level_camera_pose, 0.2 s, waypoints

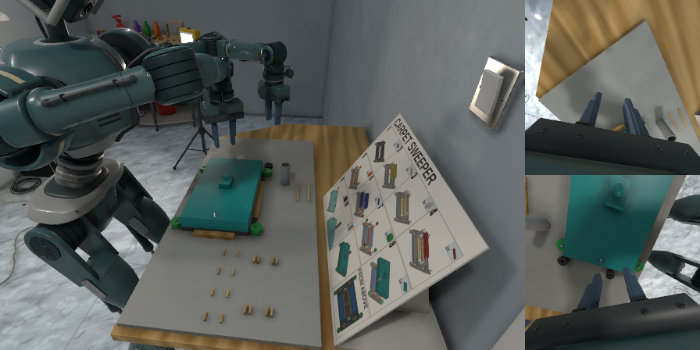R -113 418 808, 0 100 0, -92 0 -39, 38. L 33 415 965, 0 100 -1, 59 0 -80, 38. Base. Camera 543, 0 55 83, 100 0 0
R472605452500600500408500461038 L508604491500600499559500420038 B500500500

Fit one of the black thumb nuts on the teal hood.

R472609460500600500406500465038 L508604491500600500559500420038
